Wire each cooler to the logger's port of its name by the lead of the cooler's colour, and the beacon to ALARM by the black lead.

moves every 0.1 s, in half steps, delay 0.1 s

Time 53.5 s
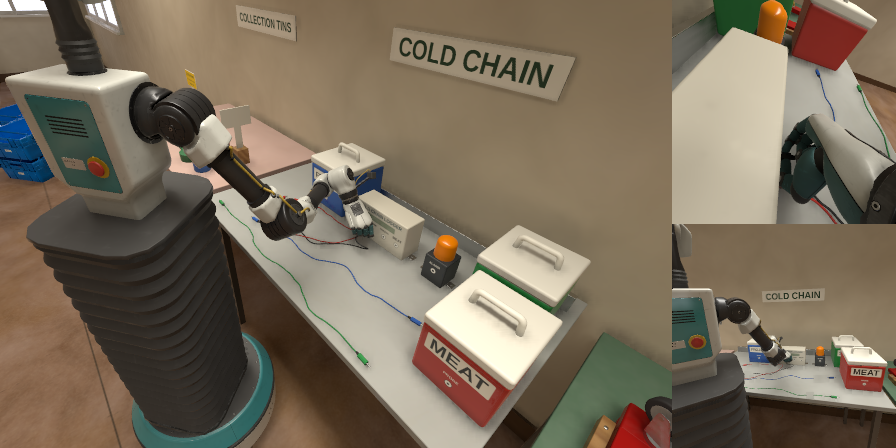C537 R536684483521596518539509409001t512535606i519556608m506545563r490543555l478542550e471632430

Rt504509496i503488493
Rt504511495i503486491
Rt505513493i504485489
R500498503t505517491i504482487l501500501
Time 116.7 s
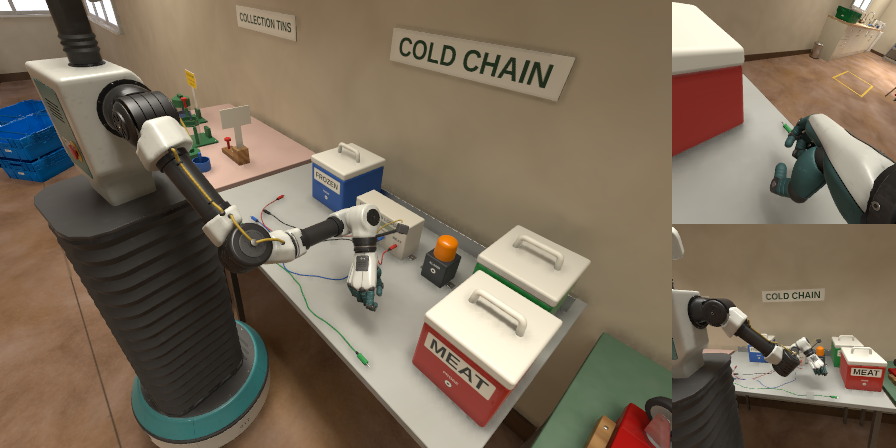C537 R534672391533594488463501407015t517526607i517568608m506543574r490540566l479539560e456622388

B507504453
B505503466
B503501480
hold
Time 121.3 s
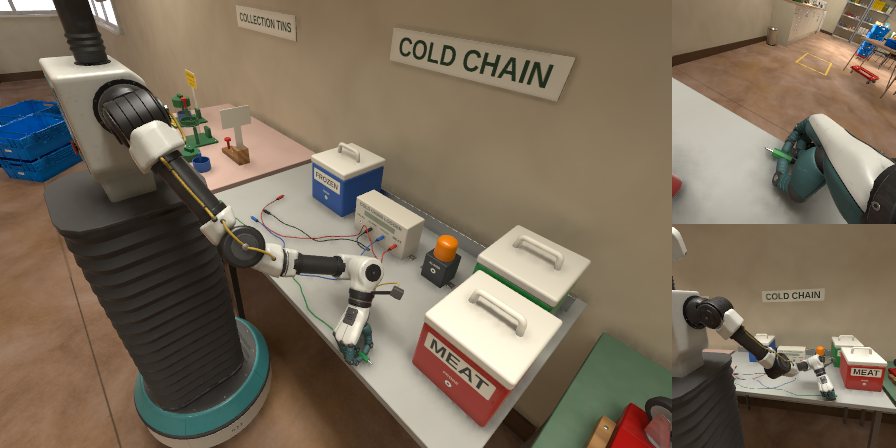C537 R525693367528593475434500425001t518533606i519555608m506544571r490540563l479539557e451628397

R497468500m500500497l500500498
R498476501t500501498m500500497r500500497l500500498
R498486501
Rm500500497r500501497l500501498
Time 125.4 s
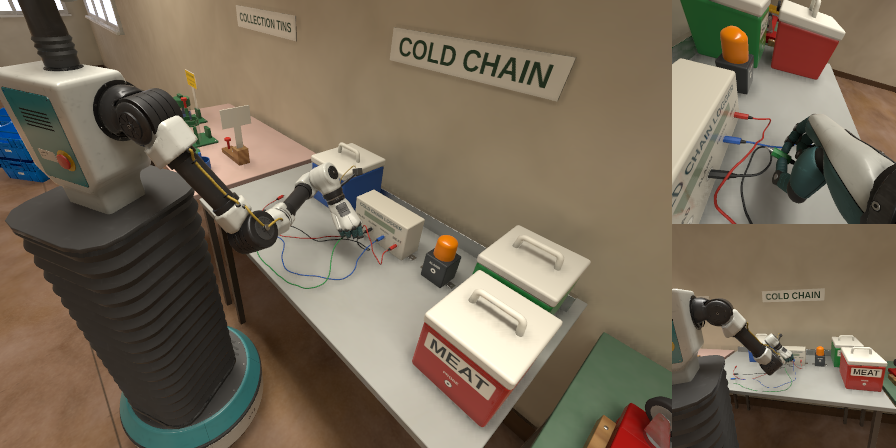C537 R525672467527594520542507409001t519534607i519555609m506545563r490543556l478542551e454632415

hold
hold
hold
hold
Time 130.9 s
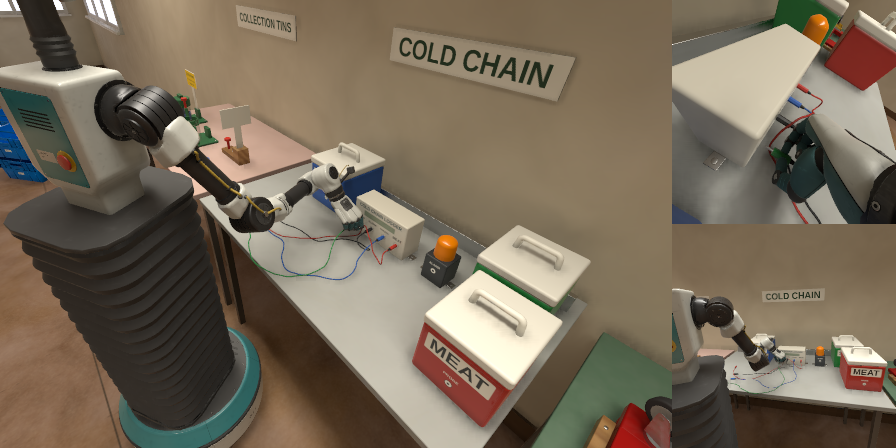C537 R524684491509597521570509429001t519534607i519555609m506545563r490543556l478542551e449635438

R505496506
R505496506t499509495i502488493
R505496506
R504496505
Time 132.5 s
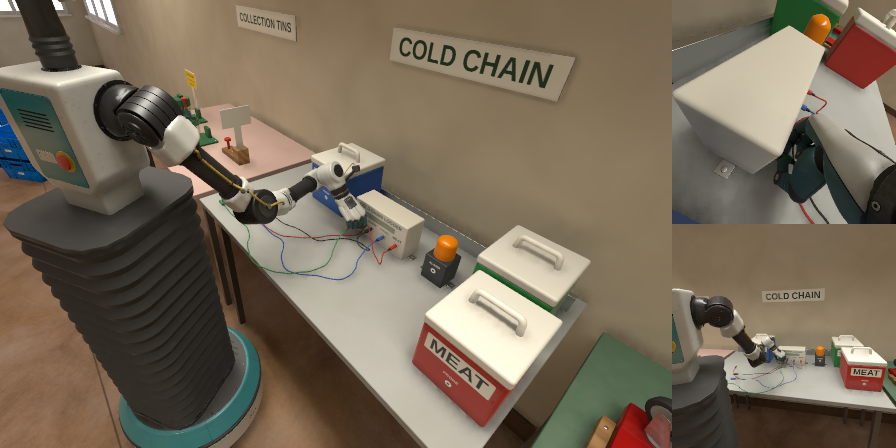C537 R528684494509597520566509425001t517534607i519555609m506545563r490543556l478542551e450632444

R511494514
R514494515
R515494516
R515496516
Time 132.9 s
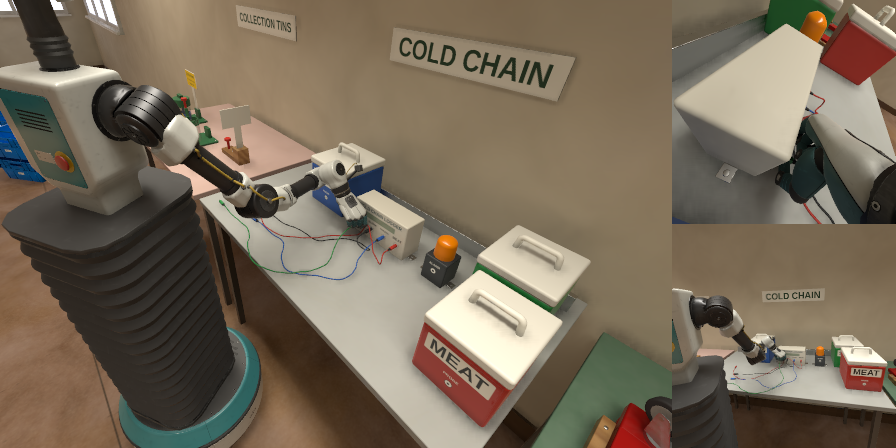C537 R528684495509598519563509423000t515535606i519555609m506545563r490543556l478542551e451631448

hold
hold
R504496505
R496496498
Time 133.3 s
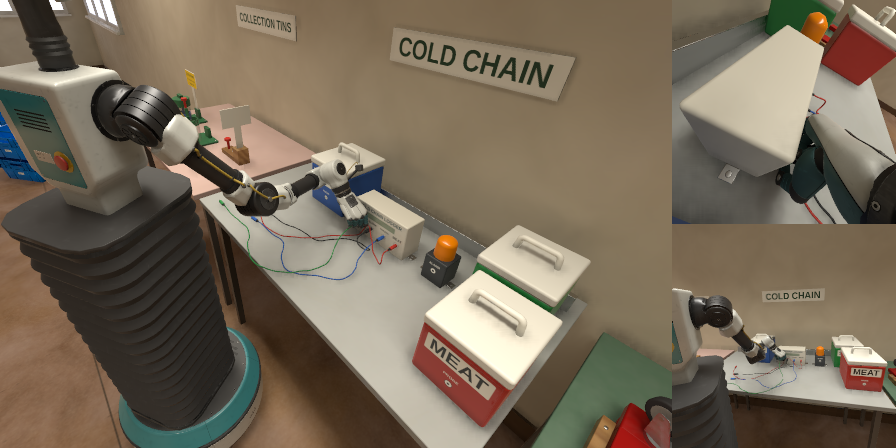C537 R529684496509598519563509423000t515535606i519555609m506545563r490543556l478542551e451630450

R495498497
R495498497
hold
R496496498
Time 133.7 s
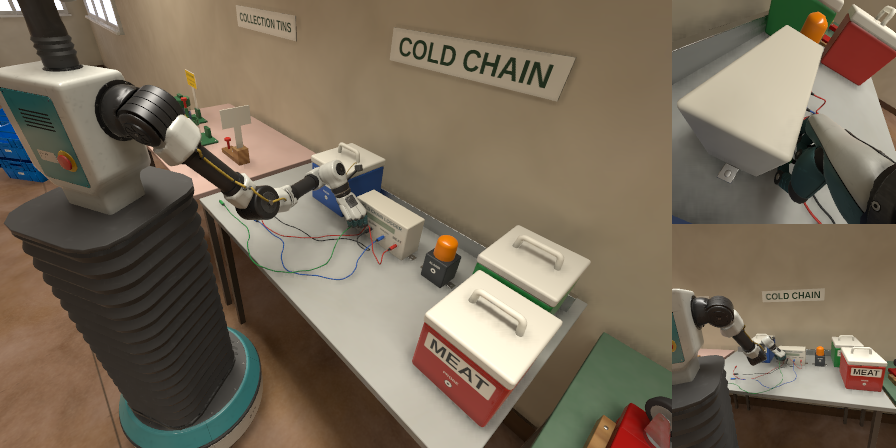C537 R529684495510598520563509423000t516534607i519555609m506545563r490543556l478542551e451631447

R496496498
Rt503519488i505478484
Rt503520488
R497496500t502514492i503485489m500500502r500499502l500499501
Rt501503497i500501496m500499506r500499504l501498505
Rt501493500i499512498m500497509r500497508
Rt500491500i498513498m500499506r500499505l500499504
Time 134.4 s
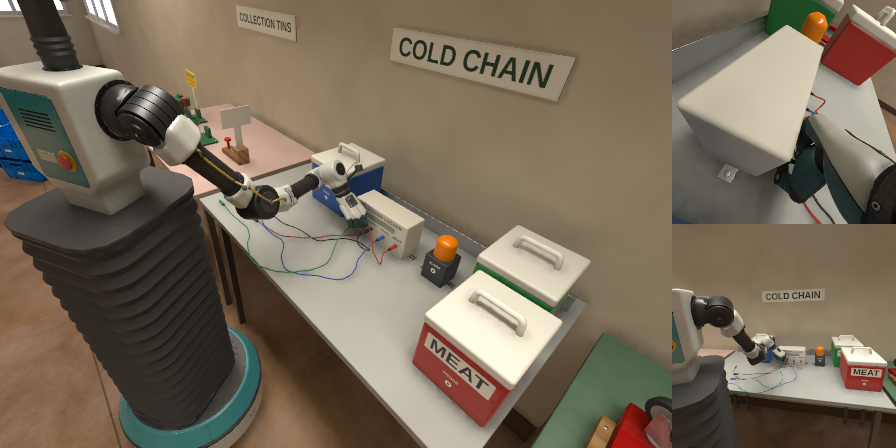C537 R528684495509598519563509423001t517534607i519555609m506544565r490542557l478541552e451631447

R495490494t500490502i498512500
R489482489t500496500i499504500m500501503r500500502l500500502
R478474482
R469468473t500501499m500500503r500500502
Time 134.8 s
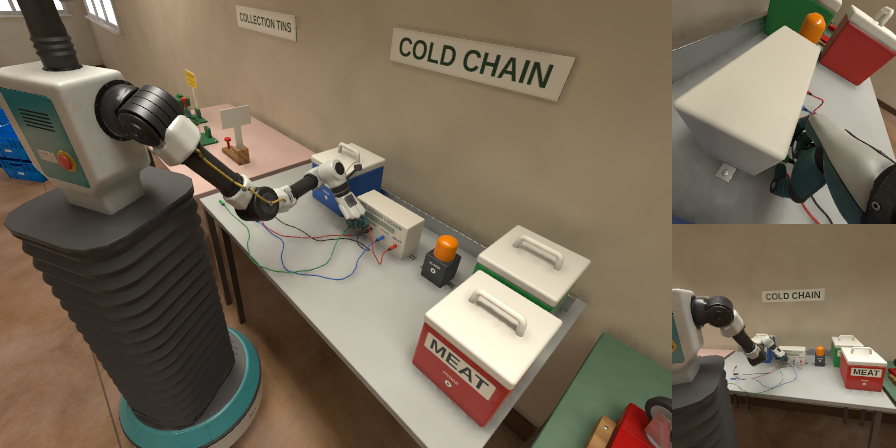C537 R527683494510598519563509423016t517525607i517569607m506543572r490541563l478540557e450632446

R464468470t500501500r500500502l500500501
R465472472
R473480478
R485486487l501499501
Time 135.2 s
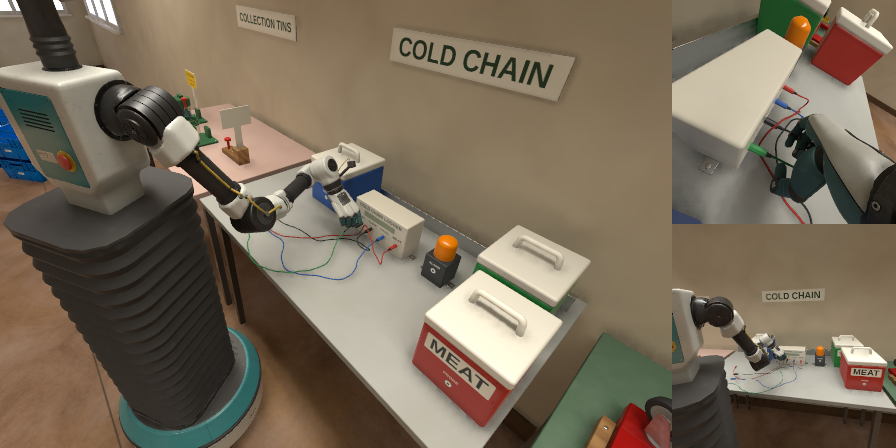C537 R521677489510598520563509423015t517526607i517568607m506543574r490541565l478540558e449635436

R492494493
hold
hold
R498496501
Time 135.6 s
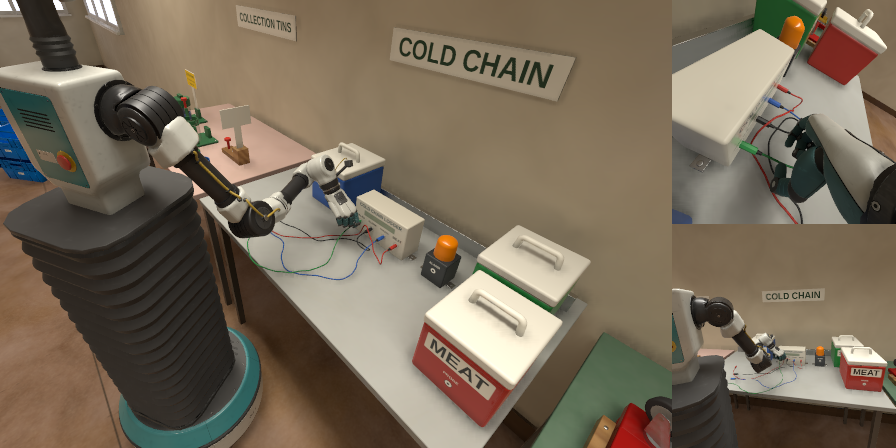C537 R519676487510598519563509423014t517526607i517568607m506543574r490541566l479539559e449635433

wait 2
Ri500500501
Rt500498504i500503506m500500504
Rt501488513i500515515m499504521
Rt500474517i502528516m498525542
Rt500468512i503529510m499549544
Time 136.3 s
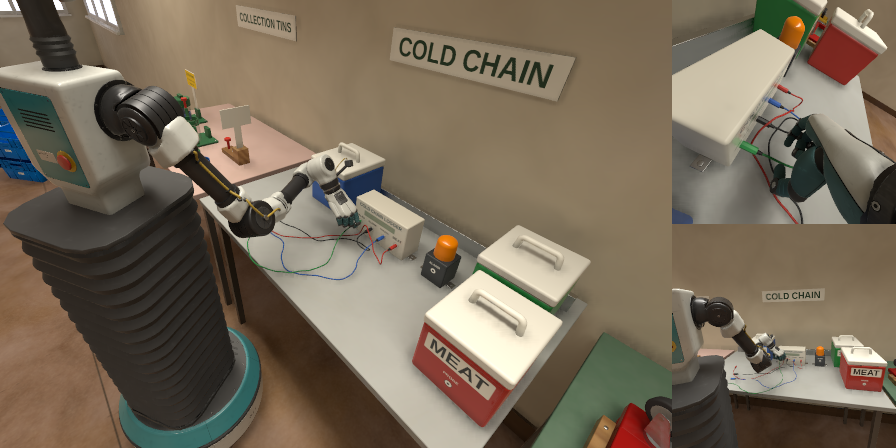C537 R519676487509598519563509423020t518523612i517573615m506543581r490541566l479539559e449635433

Rt499473504i505521502m501557528
Rt498486499i505509499m502537508
Ri504504499m501520500
hold
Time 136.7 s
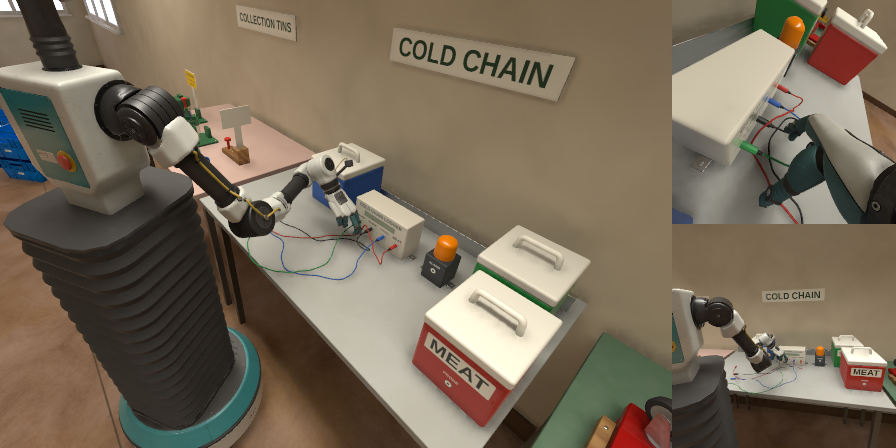C537 R519676487509598519563509423096t517489624i522604625m506599625r490541566l479539559e449635433

Rt499499500
hold
hold
R503472510502484503500t500505501i500492501m500494500
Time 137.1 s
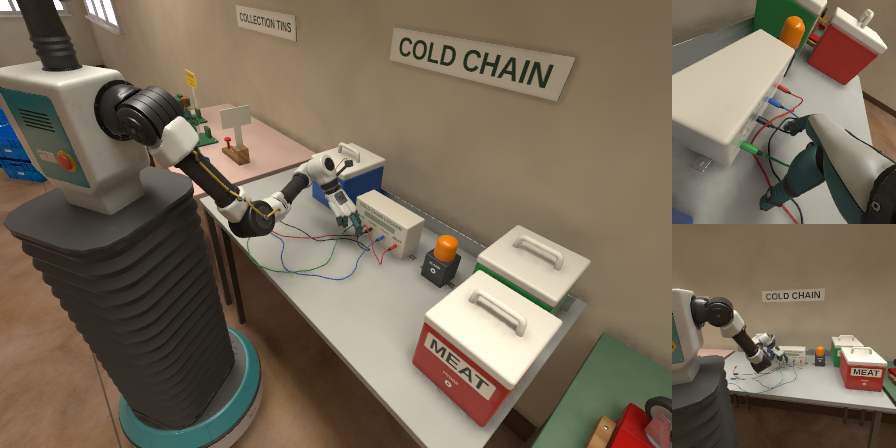C537 R519676487509598519563509423096t515488623i524606624m506606625r490541566l479539559e449635433

R509444521505468506500t500507501i500491501
R509426528506456508500t500507501i500492501m500494500
R506422531505450509500t500505501i500494500m500494500
R503418533505448509500i500494500m500494500
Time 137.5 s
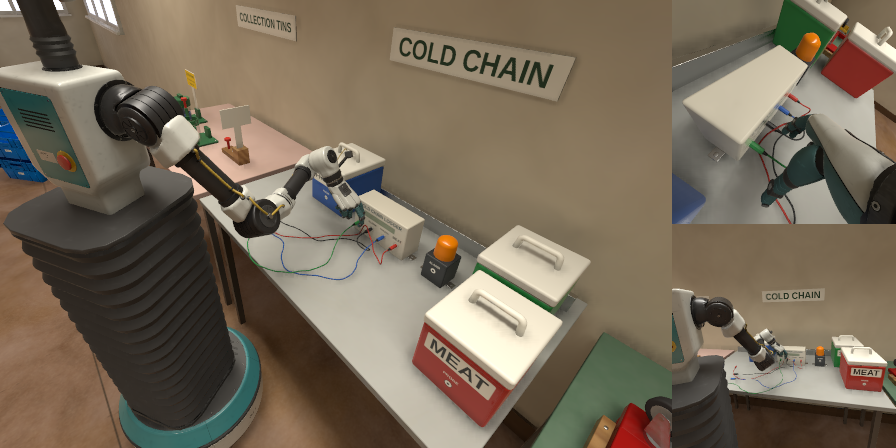C537 R520667491502597523576514437091t515493624i524597625m506601625r490541566l479539559e454632430

R500420533503448510500i500495500m500494500
R497422532503446510500t500501500i500495500m500494500
R498424530503448510500i500494500m500494500
R498426527503448510500t500501499m501494500
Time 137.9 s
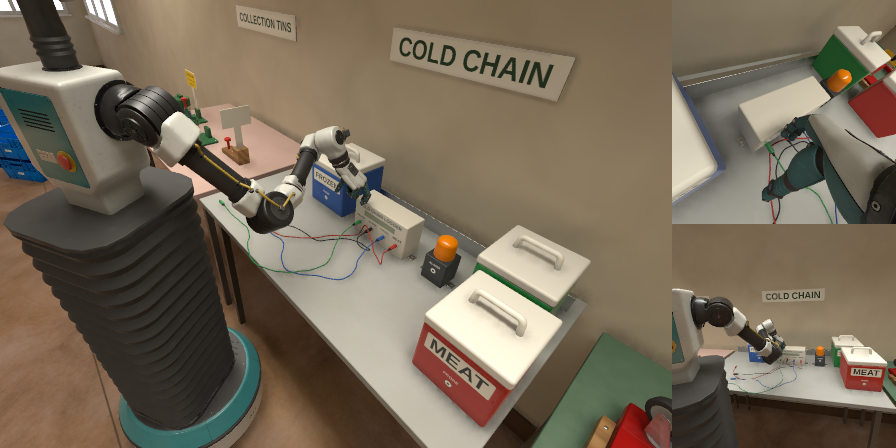C537 R520651498485596523593521471080t515497625i524591625m506593625r490541566l479539559e464624427

R496426524503448513500t500503499i500495500m501495500
R498428520505448513500t500504500i500495500m500495500
R501432517507448512500t500505500i500495500m500495500
R500440513509448511500t500506500i500495500m500495500
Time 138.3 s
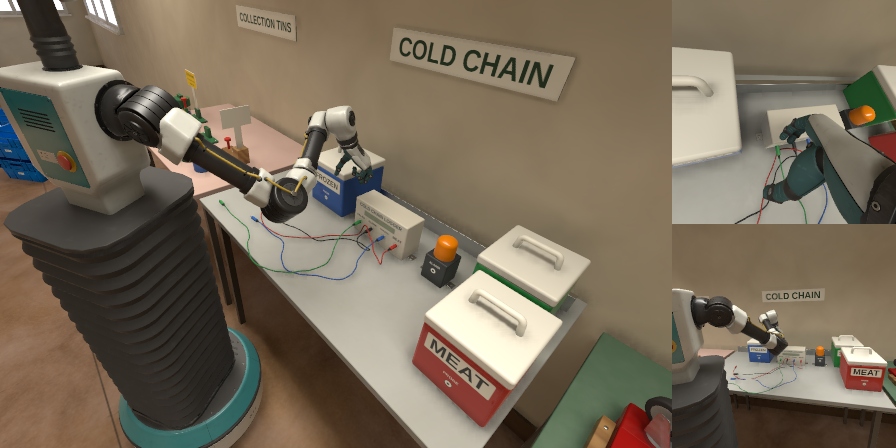C537 R520636503469594517595530508070t515500624i524584625m507586625r490541566l479539559e473613426

R499446511511450511500i500495500m500495500
R496460508512456509500t500505500i500495500m500495500
R495474504511462507500t500505500i500495500m500496500
R496486501507478502500t500506500i500495500m500495500
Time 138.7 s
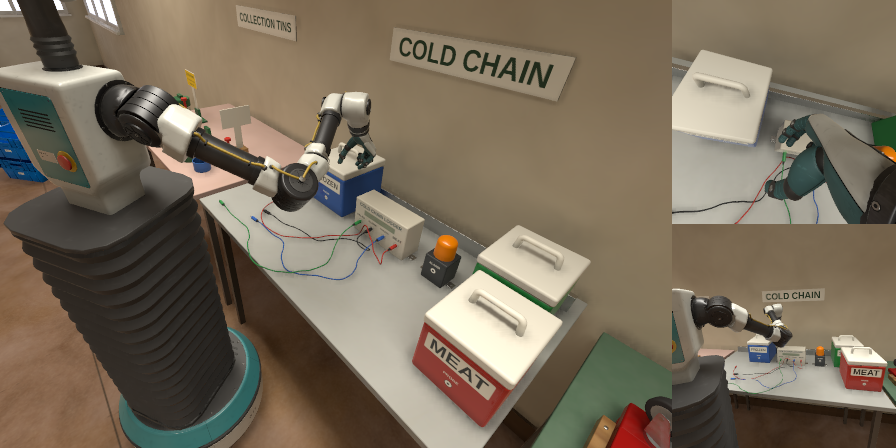C537 R520625505457590510583535543058t515506624i524578625m506580625r490541566l479539559e479604425

R497492500503492500500t500505500i500495500m500496500
Rt500505500i500495500m500496500
Rt500505500i500495500m500496500
Rt500505500i500495500m500496500
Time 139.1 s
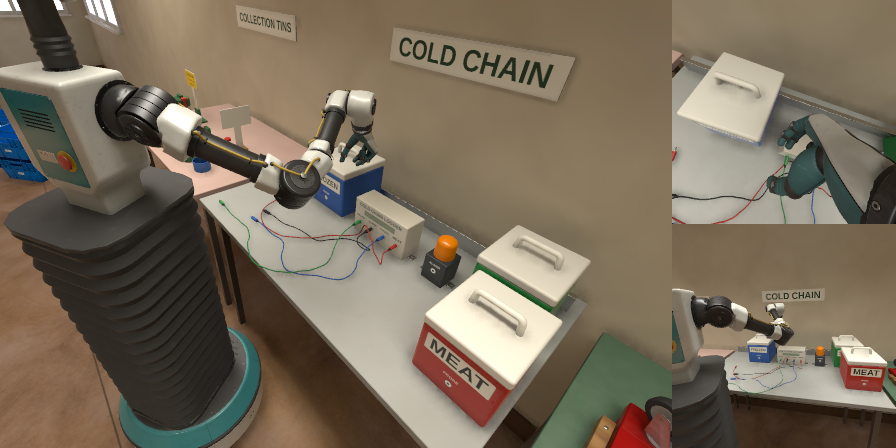C537 R519624505455589508578535553046t515512624i524572625m506575625r490541566l479539559e481602424

Rt500505500i500495500m500496500
Rt500505500i500495500m500496500
Rt500505500i500495500m500496500
Rt500505500i500495500m500496500
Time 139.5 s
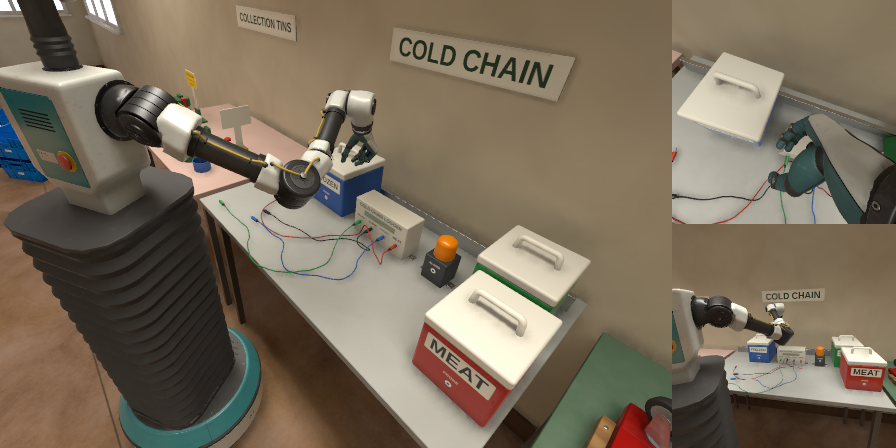C537 R519624505455589508578535553035t515518624i524565625m506570625r490541566l479539559e480602424

Rt500505500i500495500m500496500 B500499500
Rt500505500i500495500m500496500 B499497498
Rt499505500i500495500m500496500 B499493495
Rt499505500i500495500m500496500 B498489493
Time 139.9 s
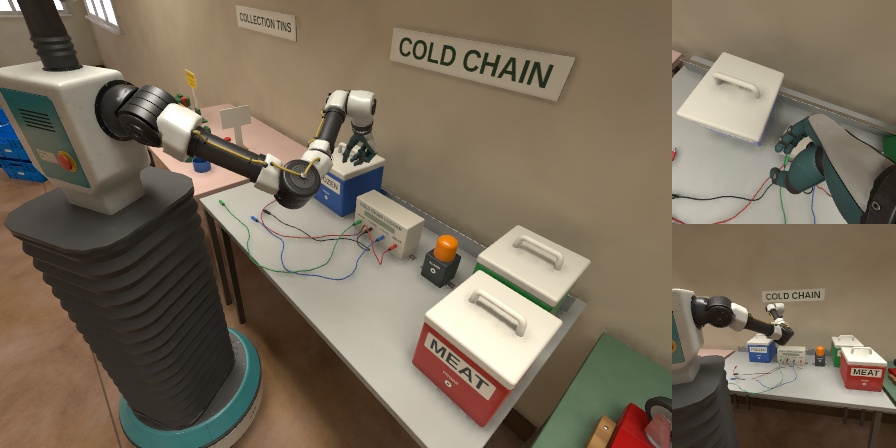C537 R520624504455589508578535552023t516524624i524559625m506565625r490541566l479539559e481602423

Rt500505500i500495500m500496500 B497485491
Rt500505500i500495500m500496500 B496481488
Rt500505500i500495500m500496500 B495477485
Rt500505500m500496500 B494475484
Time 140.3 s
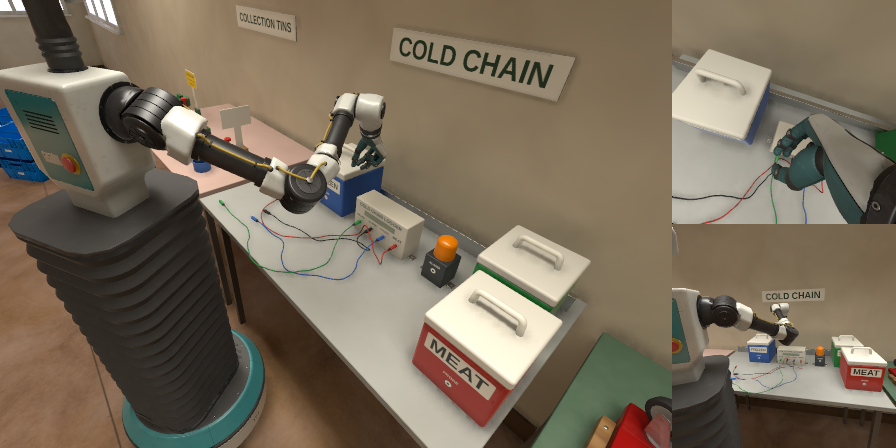C537 R527624497455589509579535550012t515530624i524553626m506560625r490541566l479539559e486602417

Rt500505500m500496500 B494472482
Rt500505500m500496500 B493469480
Rt500505500m500496500 B492466478
Rt500505500m500495500 B492464477
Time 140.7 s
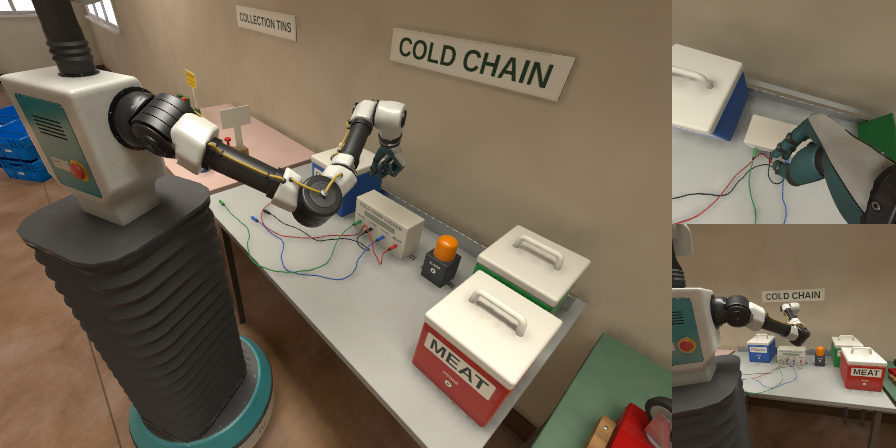C537 R540624481456589511582535546002t515535624i524550626m506555625r490541566l479539559e495602403

Rt500505500 B492462476
Rt500503500m499500500 B491459474
Rt501513495i498494497m499495497r500500499l500500499 B490458473
Rt503527487i496487494m499488493r500500497l500500498 B490457472
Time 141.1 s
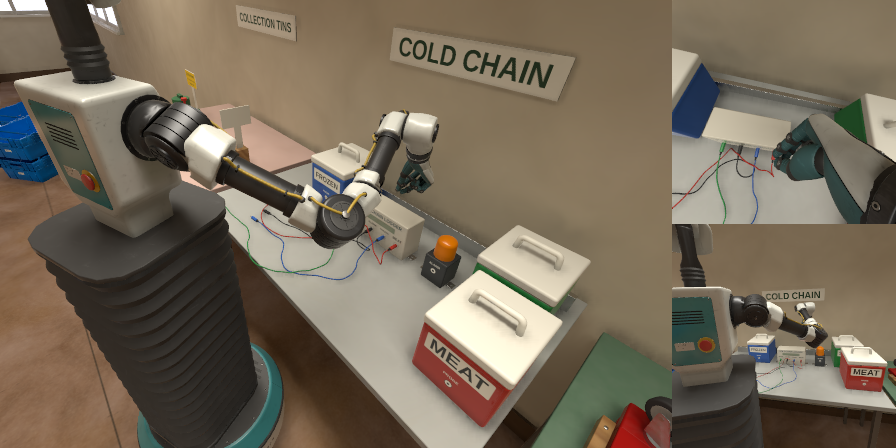C537 R557624459457589515585535540000t515540625i524550626m506551625r490541566l479539559e506602385

Rt504532483i495484492m499484491l501500497 B490456472
Rt503522490i497488495m499490495r500500497l501501497 B490454471
Rt502513495i498493497m499495498r500500497 B489454471
Rt500503498i499498499m500499500r500500497l500500498 B489455471
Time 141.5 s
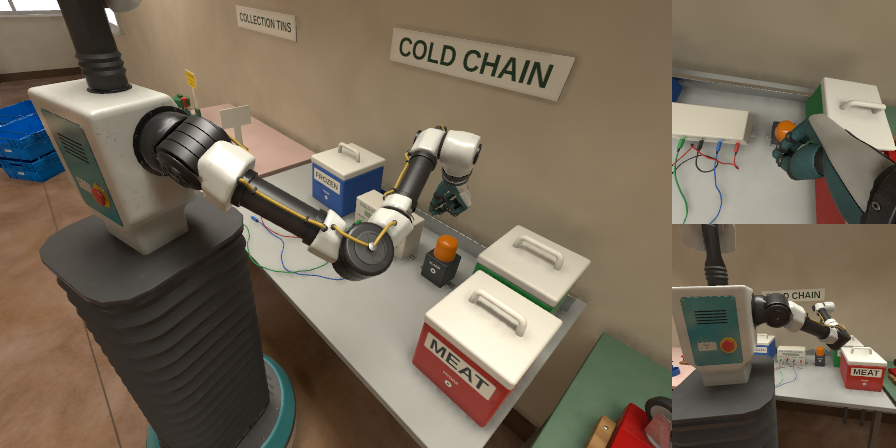C537 R574624431458589518588535532000t515546623i524549625m505548624r490541563l479539556e517602362

Rt500498500i500499500m501503501r500500497l500500498 B489455471
Ri500499500r500500497l500500498 B490456471
R496496501r499501498l500501499 B490457472
Rr499501500 B490457473
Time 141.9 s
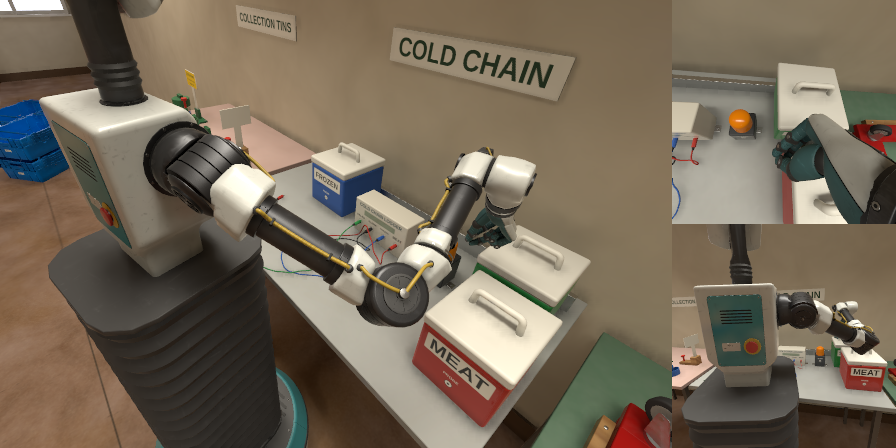C537 R589624401460589522591535525000t515543623i525551626m505550624r490541559l479540554e526602337

Rl500500501 B491459474
Rr500500501 B492461475
Rr500500501 B492463476
B492466478
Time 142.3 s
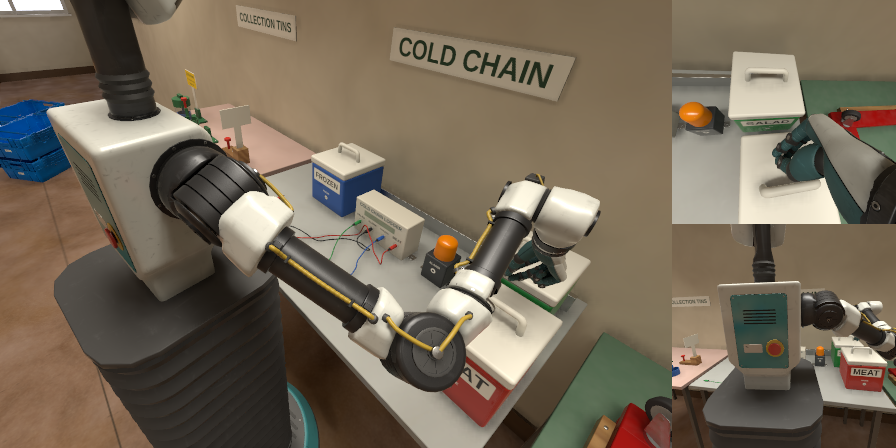C537 R601624373462589525592535517000t515543623i524551626m505550624r490541559l478540554e533602315

Ri499498499 B493468480
Rm501500500 B494471482
B494474484
B495478485
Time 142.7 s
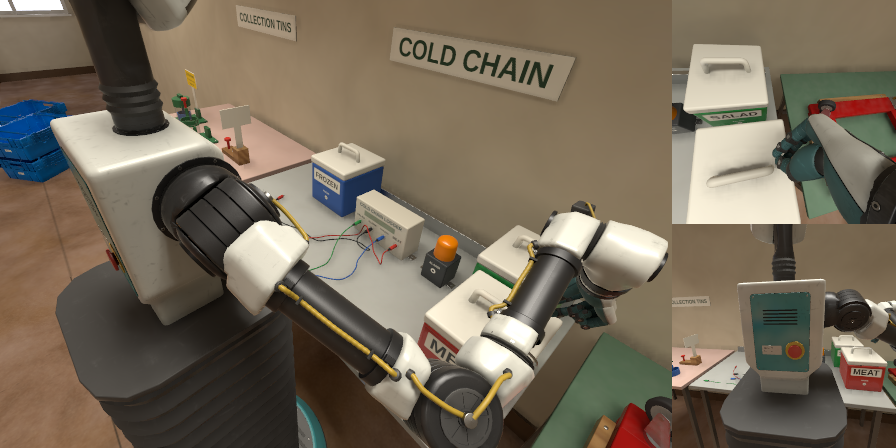C537 R608624351464589527593535512000t515543623i524551626m505550624r490541560l478540554e537602297

Rl501500501 B496481488
B497485490
B497488493
B498492495
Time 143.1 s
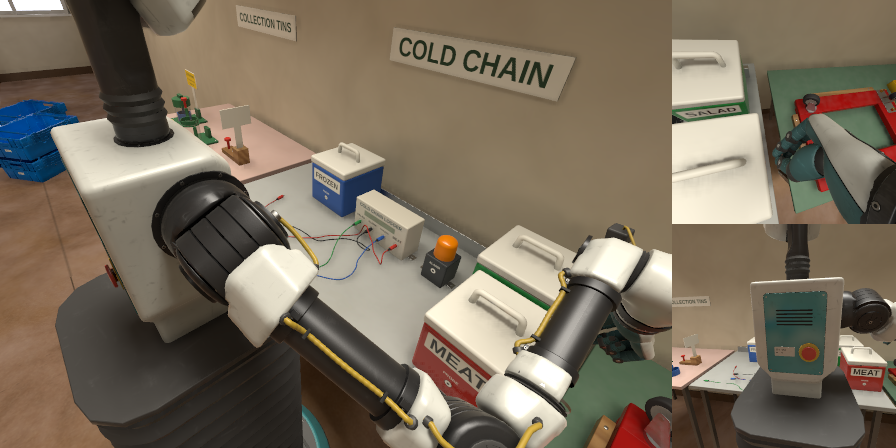C537 R612624337465589529593535508000t515543623i524551626m506550624r490541560l479540555e538602285

B499495497
hold
hold
hold
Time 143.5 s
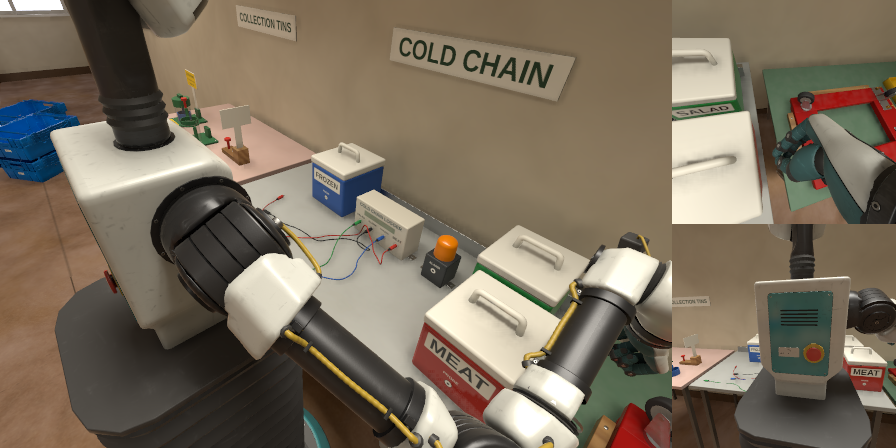C537 R613624333465589529594535507000t515543623i524551626m506550624r490541560l479540555e539602282

R498504507505486496500
R500510513508472491500
R502516516511464489500
R502518519513458485500
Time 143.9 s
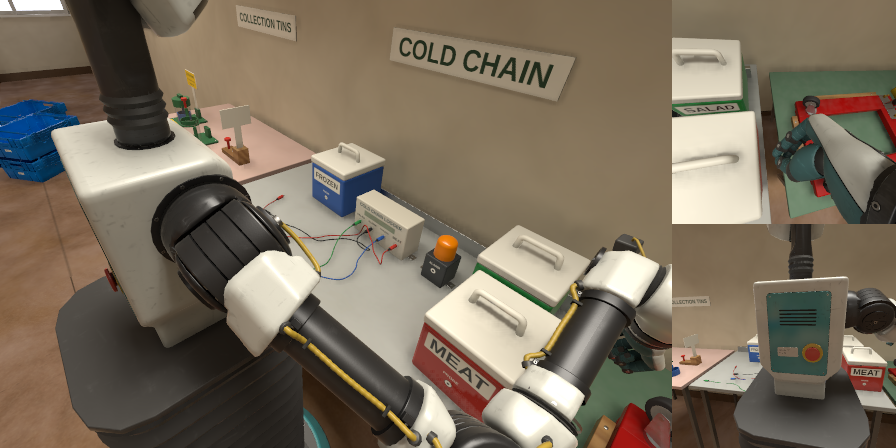C537 R613625335465589528593532517000t515543623i524551626m506550624r490541560l479540555e539602281

R503516520514458482500
R505514519514460479500
R505514516514464479500
R507512512514470479500
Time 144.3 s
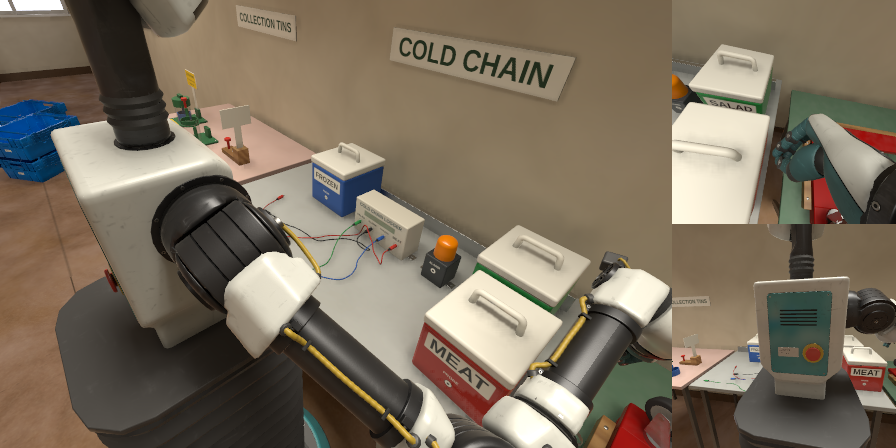C537 R614630338468591526587517547000t515543623i524551626m506550624r490541560l479540555e538603281

R506508511511476481500
R505504509509484485500
R502500506505492491500
hold
